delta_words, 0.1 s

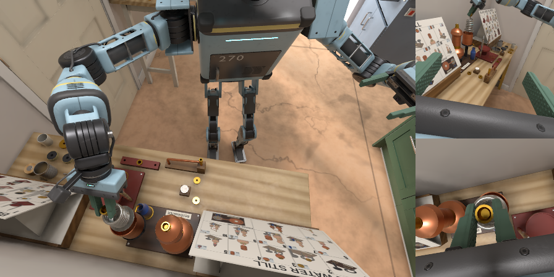R -256 550 109, -8 87 -49, -99 1 17, 21. L 457 467 387, -97 11 -24, -23 5 97, 110. Base. Camera 900, -1 87 49, 100 1 0

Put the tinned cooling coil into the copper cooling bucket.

R left 2 down 12 near 4 tipaway 0 close 21 L away 1 B500500500
